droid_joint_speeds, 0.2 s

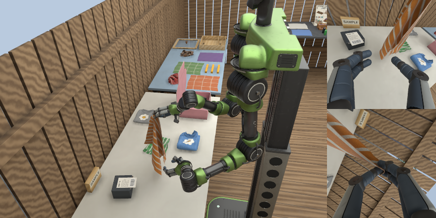R joints -45 5 121 -38 -102 -2, 540 41 451, 93 19 -31, 15 57 81, 0, tips 0 -4 145, 12 0 147, -12 4 147. L joints 37 -17 102 73 -109 18, 427 216 248, 73 -47 -49, -45 -88 18, 44, tips 0 31 146, 12 -30 146, -12 -30 146. Torso joints 835. Base. Camera 152 1161 1299, 24 -79 -56, -97 -24 -7

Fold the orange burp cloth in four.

[0.00, 0.00, 0.00, 0.00, 0.00, 0.00, 1.00, 0.000, 0.000, 0.000, 0.000, 0.000, 0.000, 0.000, 0.000, 0.000, -0.04, 0.13, -0.25, -0.28, -0.20, -0.77, 0.65, 0.000, 0.000, 0.000, 0.000, 0.000, 0.000, 0.000, 0.000, 0.000, 0.000, 0.000, 0.000, 0.00]
